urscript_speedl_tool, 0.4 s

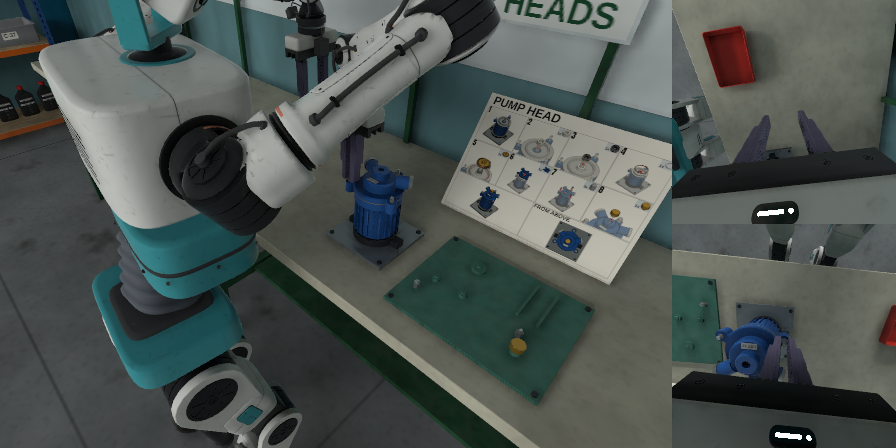R 38 470 763, 1 100 1, -67 0 74, 12. L -54 406 1017, 0 100 0, 71 0 71, 52. Base. Camera 625, 1 63 78, 100 -1 0

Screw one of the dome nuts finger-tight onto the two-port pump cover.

speedl(in_tool([0.000, 0.001, -0.002, 0.00, 0.01, 1.43]), a=5) # right
rq_move(255) # right
speedl(in_tool([0.000, 0.000, 0.000, 0.00, 0.00, 0.00]), a=5) # left
rq_move(152) # left
set_base([0.000, 0.000, 0.000])
